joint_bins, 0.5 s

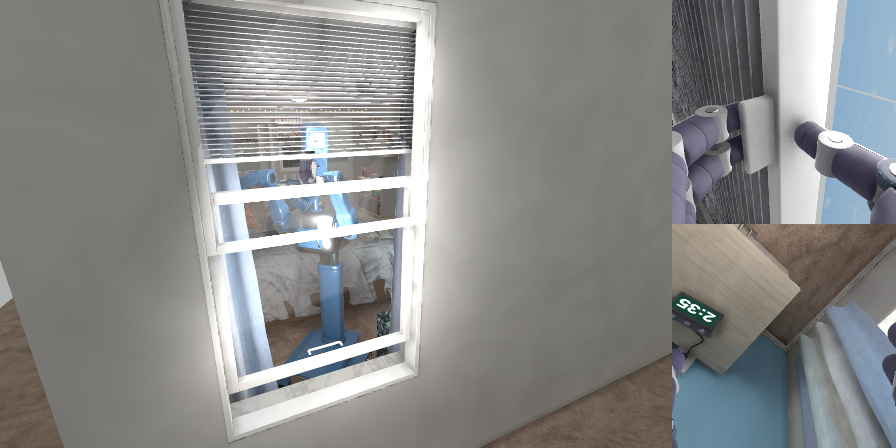R joints 161 0 79 0 -82 -90, 547 -225 1242, 0 0 -100, 0 100 0, 126, tips 0 -75 146, 12 74 147, -12 74 147. L joints 160 -7 82 -145 -77 130, 650 289 1629, 42 47 78, 51 59 -62, 23, tips 0 15 142, 12 -25 147, -12 -24 147. Torso joints 740. Camera 1686 832 1700, -88 -39 -27, -39 92 -3

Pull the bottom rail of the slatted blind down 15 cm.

128 128 128 128 128 128 255 128 128 128 128 128 128 128 128 128 134 123 136 133 126 129 100 128 140 130 128 118 128 128 118 128 128
